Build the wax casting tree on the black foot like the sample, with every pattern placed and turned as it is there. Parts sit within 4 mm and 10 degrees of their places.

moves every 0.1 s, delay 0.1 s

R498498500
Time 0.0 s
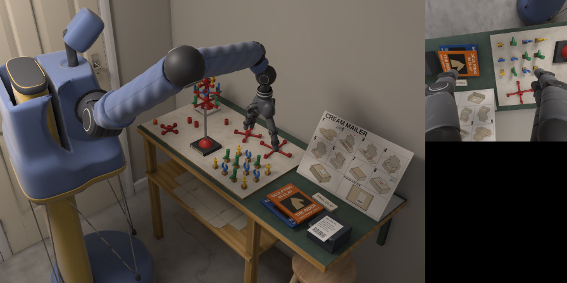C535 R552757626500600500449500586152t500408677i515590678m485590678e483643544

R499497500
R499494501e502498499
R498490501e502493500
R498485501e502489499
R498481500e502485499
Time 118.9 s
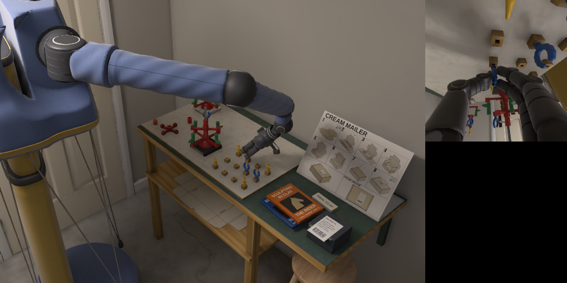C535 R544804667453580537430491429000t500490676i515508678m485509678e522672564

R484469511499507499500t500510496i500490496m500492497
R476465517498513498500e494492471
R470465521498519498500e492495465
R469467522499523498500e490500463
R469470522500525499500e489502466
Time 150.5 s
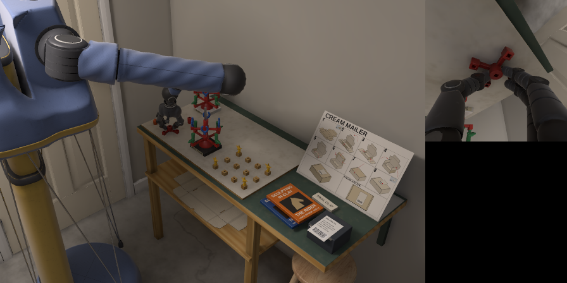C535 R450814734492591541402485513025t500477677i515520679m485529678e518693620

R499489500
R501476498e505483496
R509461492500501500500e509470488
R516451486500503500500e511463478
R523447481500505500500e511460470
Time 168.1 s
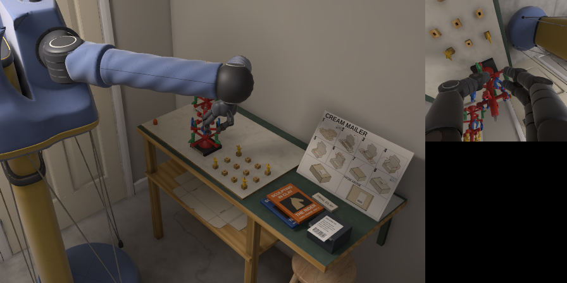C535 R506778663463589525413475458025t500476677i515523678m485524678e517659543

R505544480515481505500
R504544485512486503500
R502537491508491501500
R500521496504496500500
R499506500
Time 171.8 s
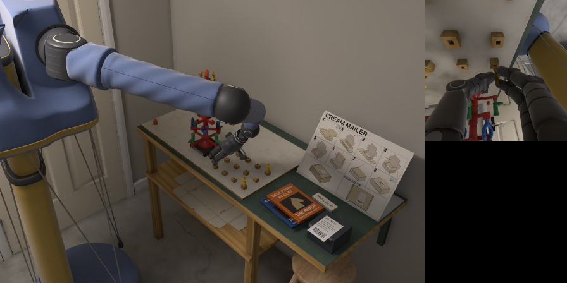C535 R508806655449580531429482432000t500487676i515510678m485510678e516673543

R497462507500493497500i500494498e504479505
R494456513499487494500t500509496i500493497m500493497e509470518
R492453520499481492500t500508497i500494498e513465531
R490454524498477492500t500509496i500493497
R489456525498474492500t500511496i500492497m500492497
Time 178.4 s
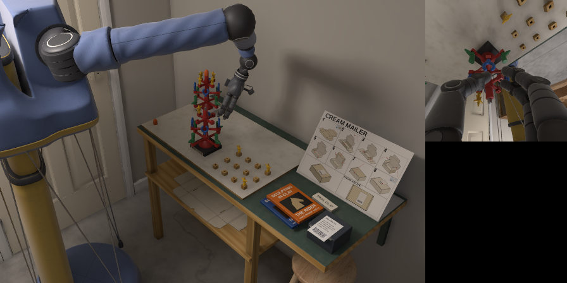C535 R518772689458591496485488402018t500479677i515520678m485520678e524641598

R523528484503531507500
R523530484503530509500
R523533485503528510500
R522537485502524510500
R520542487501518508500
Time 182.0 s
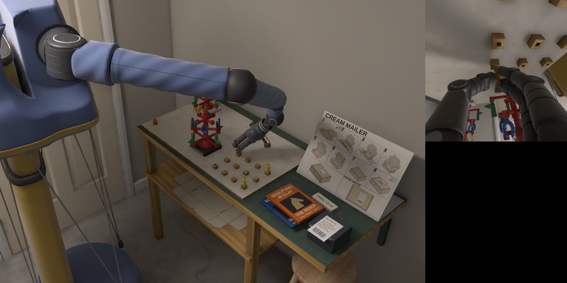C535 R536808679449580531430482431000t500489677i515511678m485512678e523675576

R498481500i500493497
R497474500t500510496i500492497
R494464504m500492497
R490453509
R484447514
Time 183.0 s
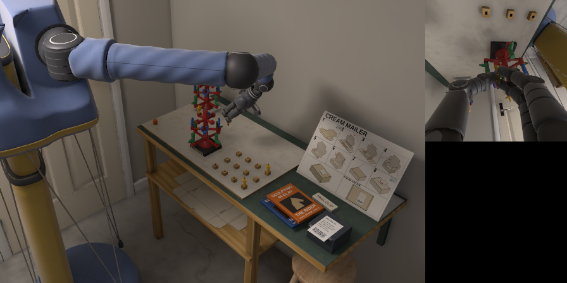C535 R518766692449580531430483431000t500491676i515511678m485511678e523656569

R461474529e501496513
R463491528500499501500
R473498521
R485506510
R495503503
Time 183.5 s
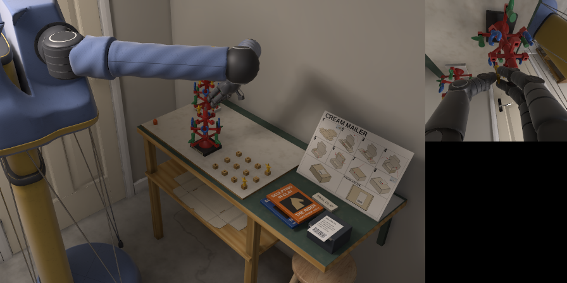C535 R506763702449580530431482430000t500491676i515511678m485511678e524657574

hold
hold
hold
hold
R500501500502505500500
R501503498505510500500
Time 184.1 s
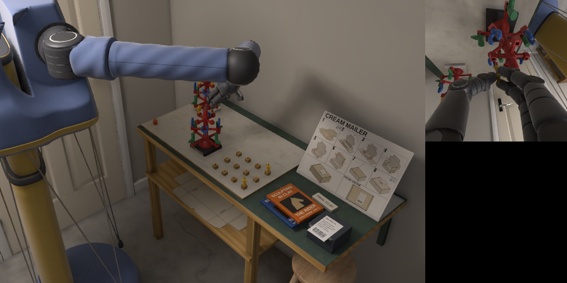C535 R506764703449580533429483432000t500491676i515511678m485511678e524658573

R501503496505509500500
R500502498503506500500
R499502501
R498504502
R498505502
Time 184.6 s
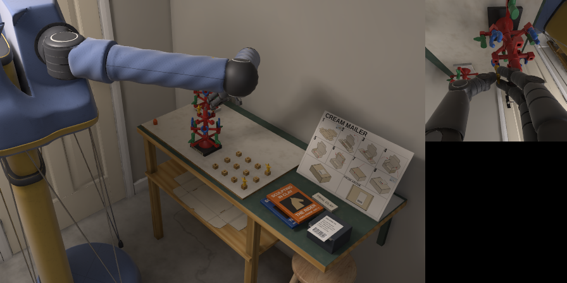C535 R506766702453578541423486438000t500491676i515511678m485511678e523663565

R498506500
R499505499
R499504499
R499503500
R498501501
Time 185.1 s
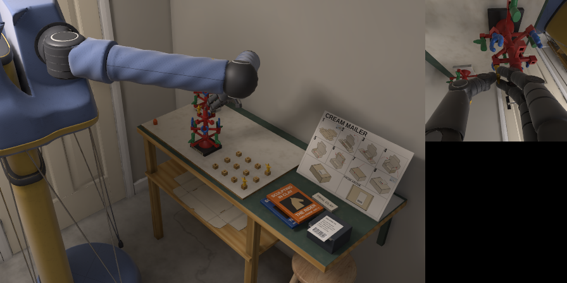C535 R507769702453578541423486438000t500491676i515511678m485511678e522664565

hold
R498499501
hold
hold
hold
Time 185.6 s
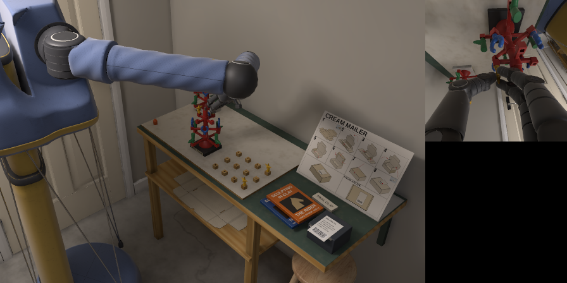C535 R506769702453578541423486438000t500491676i515511678m485511678e522664566

hold
hold
Rt500509496i500492497m500493497
Rt500504499i500497499m500497499
Rt500499500i500501500m500501500
Rt500498500i500502500m500502500
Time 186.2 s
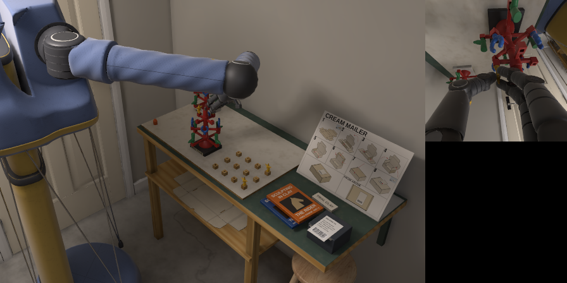C535 R506769702453578541423486438000t500490677i515511678m485511678e522664566

Rt500497500i500503500m500503500
Rt500496500i500504500m500504500
Rt500493500i500506500m500506500
Ri500503500
Rm500502500
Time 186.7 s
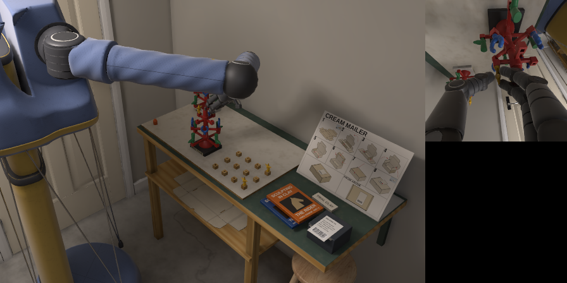C535 R506769702453578541423486438013t500482677i515517678m485518678e522664566

Rt500499500
Rm500499500
R499491501
R500482501
R509481493
R519487482
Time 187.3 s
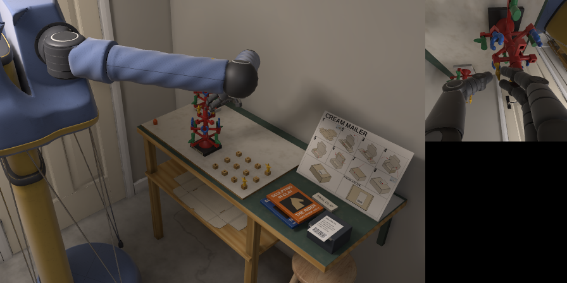C535 R507765702453578541423486438013t500481677i515517678m485517678e522662564

R530498470499499500500e497492486
R537508464499498500500e498493489
R539515461499498500500e499495491
R539517461499498500500
R539518461498498500500
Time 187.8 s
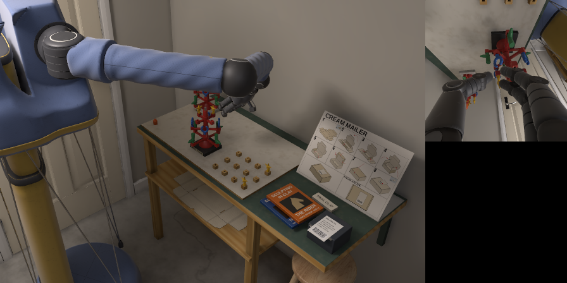C535 R525768685452578539424485436013t500481677i515517678m485517678e521659557

R538520462498498500500
R537521462498498499500
R537522462498497499500
R538523462498497499500
R536525463497498499500
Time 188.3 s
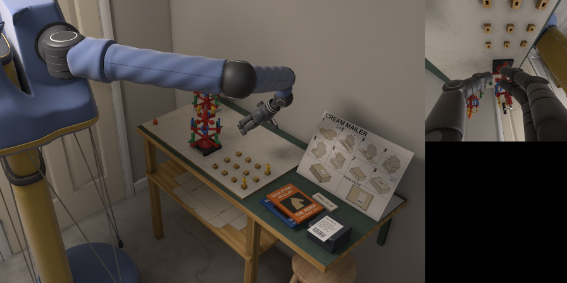C535 R545779665450579536427484434013t500481677i515517678m485517678e521660559

R535527463497498499500e505506524
R534528465e506509528
R530531469499498499500e506515530
R525533474499499499500
R515527483
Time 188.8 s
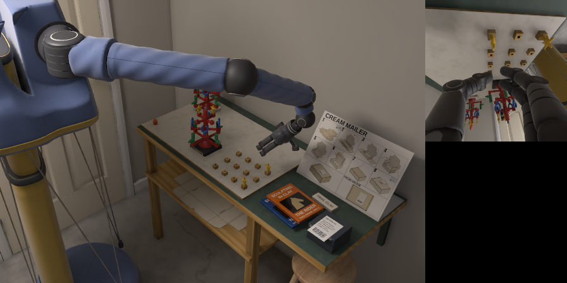C535 R564794647449579532429482432013t500481677i515517678m485517678e523665570

R505511494
R499503499
hold
hold
R498498501
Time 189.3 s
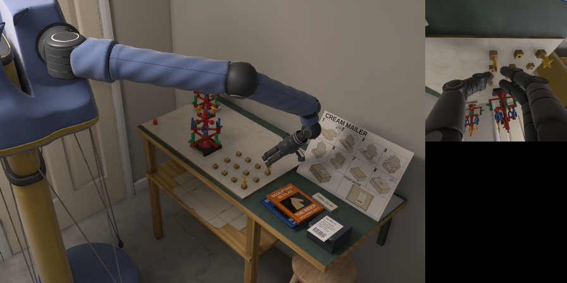C535 R567800644449580532429482432013t500481677i515517678m485517678e523667572

hold
hold
hold
R497498500
hold
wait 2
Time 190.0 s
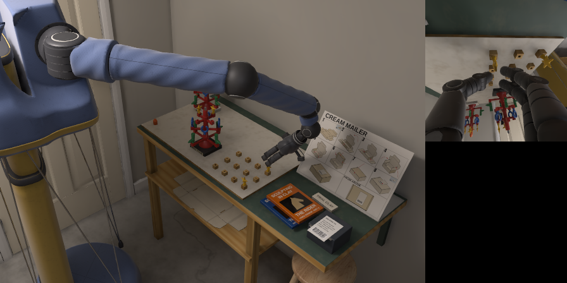C535 R567800644449580532429482432013t500481677i515517678m485517678e523667571

R498504500t500496500i500504500m500504500
R497511499500499500500
R497515499t500496500i500504500m500504500
R498514500
R498509501
R498505500
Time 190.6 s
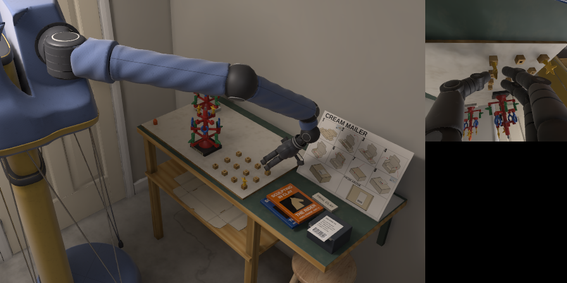C535 R566807644449580531430482431022t500477677i515521678m485521678e523672574

R498502500
hold
hold
hold
R499497500
hold
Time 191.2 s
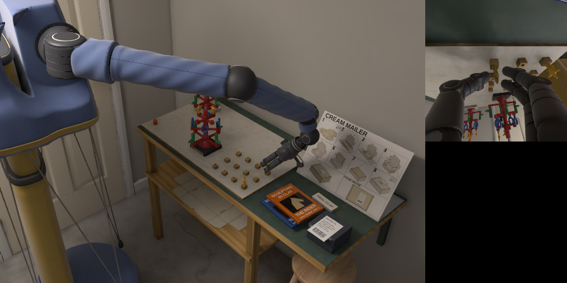C535 R566808644449580531430482431022t500477677i515522678m485522678e523672574

R498497500
R498498500499501500500
hold
hold
Rt500505500i500496500m500496500
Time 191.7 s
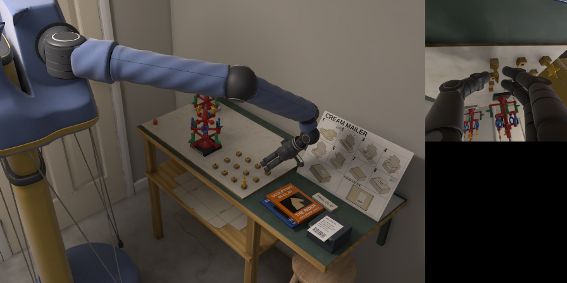C535 R566807644449580531429481432022t500477677i515522678m485521678e523672574

Rt500506500i500495500m500495500
Rt500506500i500495500
Rt500506500i500495500m500495500
Rt500506500i500495500m500495500
Rt500506500i500495500m500495500
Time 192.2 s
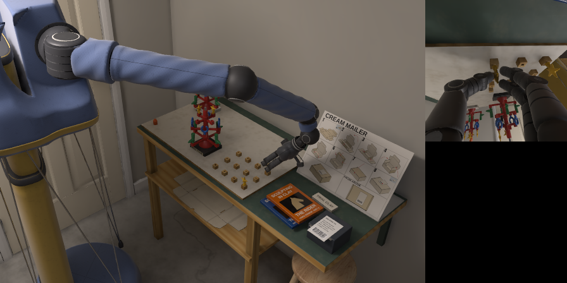C535 R566807644449580531429481432007t500486677i515515678m485515678e523672574

Rt500506500i500495500m500495500
Rt500501500i500495500m500495500
Rt500502499i500499499m500499500
Rt500507497i500496498m500497498
Rt500512495i500494497m500495497
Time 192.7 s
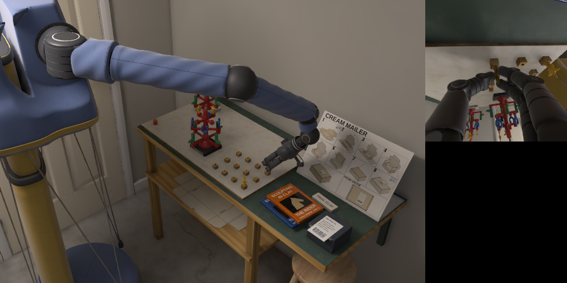C535 R566807644449580531429481432001t500488677i515512678m485511678e523672574

Rt500514493i500491496m500492496
R498497500t500513494i500490496
R497492500
R497485500
R493477503500501499500m500494498
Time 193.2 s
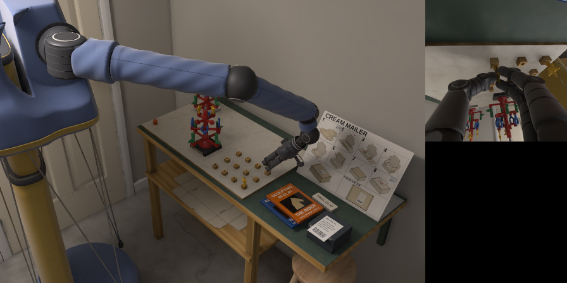C535 R566805644449580531429482432000t500490676i515512678m485509677e523671573

R486473508499503499500
R476470514496509498500
R468469519494515497500
R466469520494520496500
R466470521494523496500
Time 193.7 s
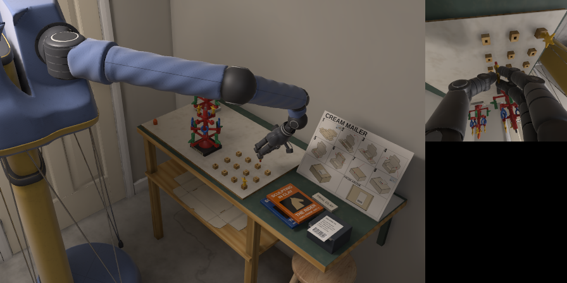C535 R555791651460585534416481449000t500491676i515512678m485510677e519664551

R467472521495525496500e486499458
R467474520496527496500e486499462
R468476519498528496500e487501466
R468477519499528496500e487502471
R468478519501528497500e488503475
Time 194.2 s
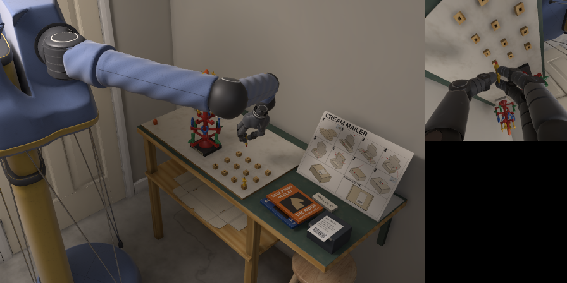C535 R539779661486590541401487495000t500491676i515512678m485510677e512663532

R467478519502529497500e490503480
R466480518504528498500e492505486
R466479520506528498500e494505491
R465480521507527499500e497506495
R464479522508526499500e501504502
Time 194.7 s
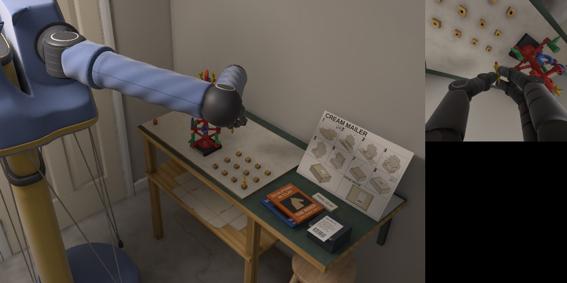C535 R523768671513586549410489543000t500491676i515512678m485510677e509664526

R462481523508523499500t500510496i500489496m500493497
R460482524508521499500
R459489526507516499500
R461497524506511500500
R475501515503506500500
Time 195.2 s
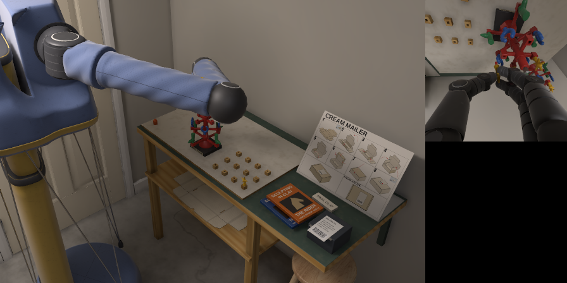C535 R504762684531580552429483568000t500491676i515511678m485510677e514668538

R489502506501502500500
R498501501
hold
hold
hold
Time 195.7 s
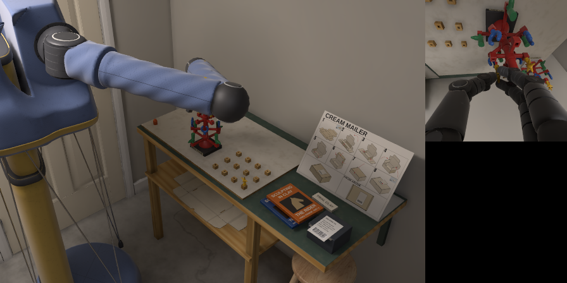C535 R502763685532579552430482569000t500491676i515511678m485510677e515670540

hold
hold
R498498500500504499500e501496505
R498499500499508498500e506496516
R497501501499510498500
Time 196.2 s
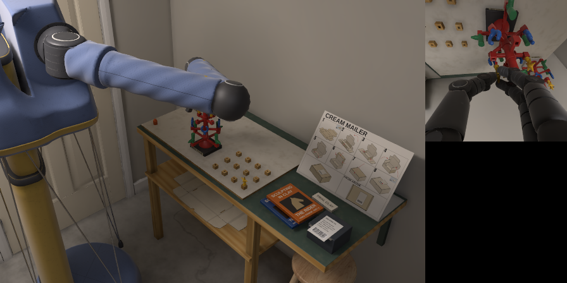C535 R502763685535579550434483573000t500491676i515511678m485510677e516669544

R498503501499509498500
R498503500499506498500
R498502500499504498500
R498502499
R498503500
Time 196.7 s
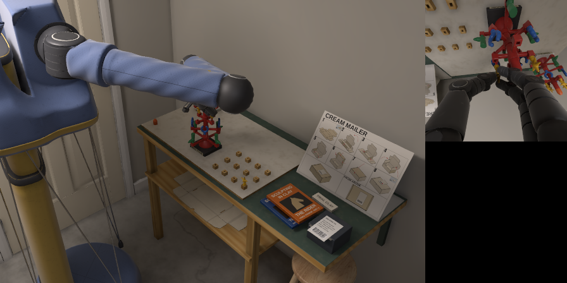C535 R502765685542578546441485580000t500491676i515511678m485510677e519669552

R498504500
R498504501
R498503501
hold
hold
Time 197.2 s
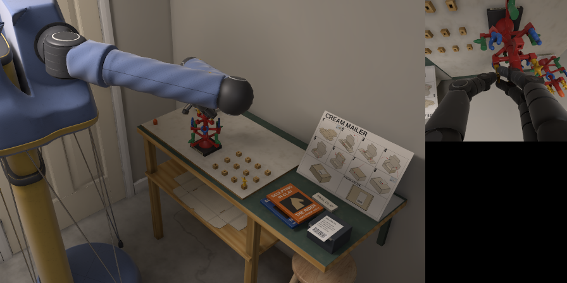C535 R502767685542578546441486580000t500491676i515511678m485510677e519671552

hold
R498501501t500509496i500489495
R499504501
R499504500
R498501500
hold
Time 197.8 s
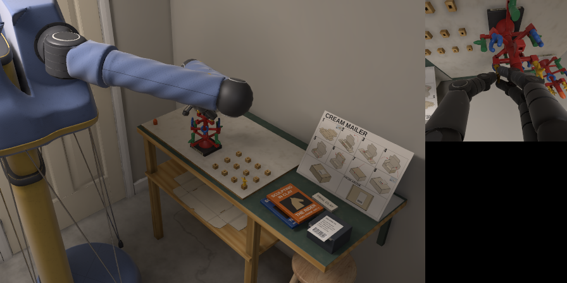C535 R502769685542578546441486580000t500491676i515511678m485510677e518672552

hold
hold
Rt500507497i500492496m500495498
Rt500502499i500498499m500499499
Rt500499500i500501500m500501500
Rt500498500i500502500m500503500
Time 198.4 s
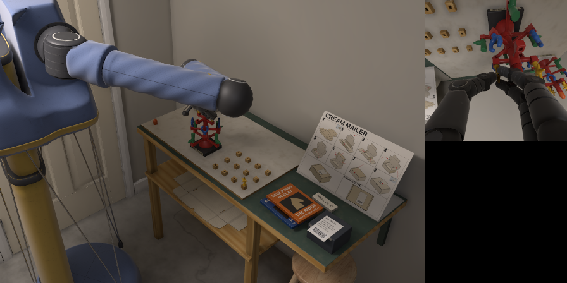C535 R502769685542578546441486580000t500490677i515513678m485511677e518672552

Rt500496500i500503500m500504500
Rt500494500i500504500m500505500
Rt500493500i500505500m500506501
Ri500502500m500503501
hold
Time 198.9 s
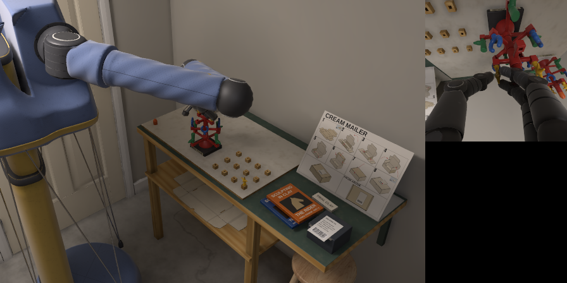C535 R502769685542578546441486580012t500482677i515518678m485517678e518672552

hold
R499496501
R499488500
R501480497500499500500
R506475488498497501500
R512477477496493501500
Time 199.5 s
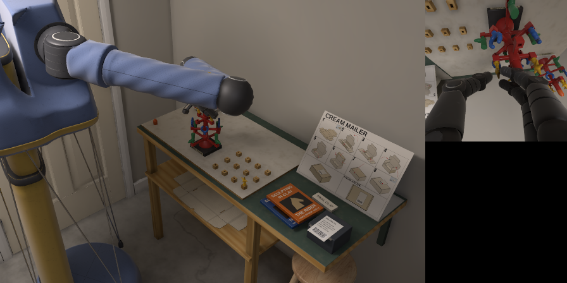C535 R503763683541579546440486579013t500481677i515517678m485517678e518668548

R519488467493486502500e478484442
R522503462491481503500
R523510462490477503500
R521513465491474503500
R520514468492472504500
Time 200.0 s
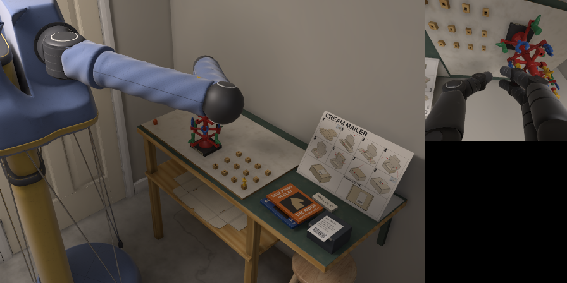C535 R514764664522587544417493555013t500481677i515517678m485517678e507663522

R518515470493471505500e486495476
R518514471494470505500e491495484
R518515470496470504500e494496490
R517517471498470505500
R517517471500470505500
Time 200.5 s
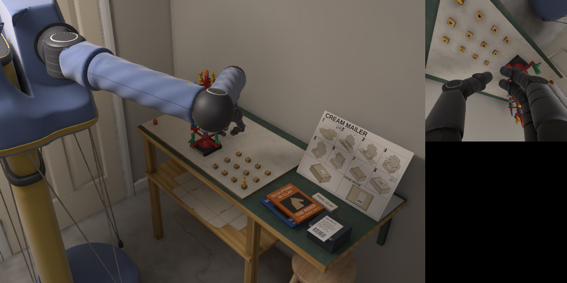C535 R522772650495591541401490512013t500481677i515517678m485517678e503661515

R517518472502470505500
R516520471503470506500
R516522472505472506500
R517523472506473506500
R517526470507475505500e515505527
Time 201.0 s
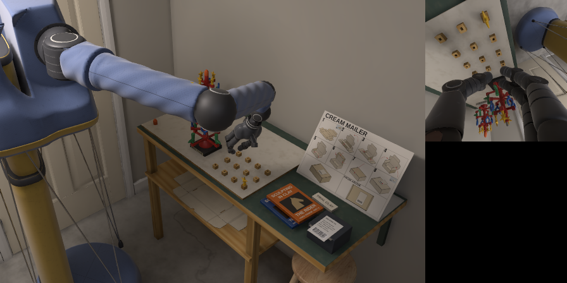C535 R532784633462586535413480455013t500481677i515517678m485517678e506664521

R517529470508478505500e517507531
R515534472506483504500e515510532
R512534476504488502500
R506522487502494500500
R501509495
